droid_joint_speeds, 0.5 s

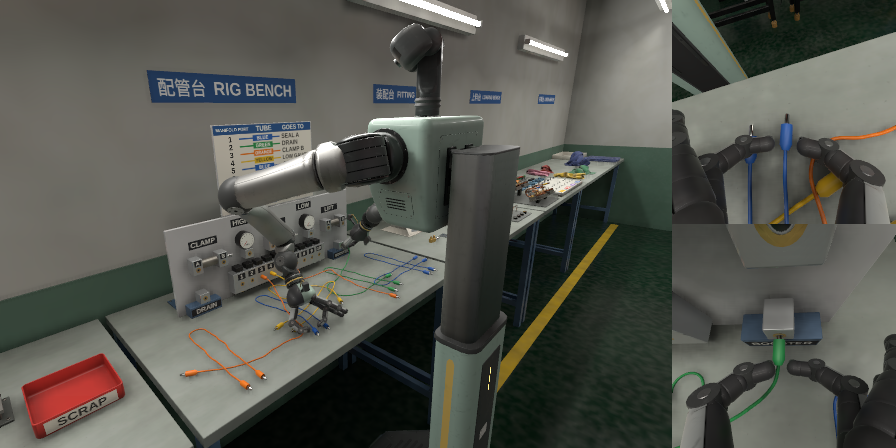R joints 85 51 -131 107 -12 -41 -149, 584 -268 53, 63 4 -77, 5 -100 -1, 11, tips 0 -18 130, 23 103 128, 0 11 131, -23 103 128. L joints 75 29 -125 94 -74 20 39, 266 228 10, -67 11 -73, 33 93 -17, 22, tips 0 22 129, 23 -103 129, 0 -17 130, -23 -102 129. Torso joints 867. Base. Camera -453 863 637, 67 -68 -29, -72 -70 -2

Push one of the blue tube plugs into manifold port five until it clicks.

[-0.01, 0.00, 0.00, 0.00, 0.02, 0.00, -0.01, 0.85, 0.000, 0.003, -0.001, 0.000, 0.000, 0.002, 0.000, 0.010, -0.002, 0.000, 0.000, 0.000, -0.02, -0.01, -0.01, -0.04, 0.01, 0.00, -0.02, 0.94, 0.000, -0.011, -0.001, 0.000, 0.000, 0.000, 0.000, 0.014, 0.000, 0.000, 0.000, 0.000, 0.000, 0.000, 0.000, 0.000]
